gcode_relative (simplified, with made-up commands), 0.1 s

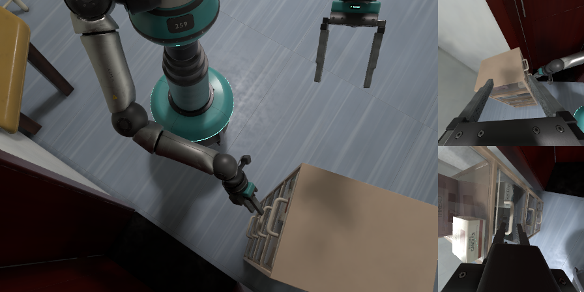R 543 84 646, 53 31 -79, -47 -67 -57, 22. L 372 264 1092, 77 -30 -56, -53 -79 -31, 80. Camera 597 -54 1671, -27 8 -96, 28 96 0

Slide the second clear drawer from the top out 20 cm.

T1 G91 G1 X6.0 Y2.8 Z-9.0
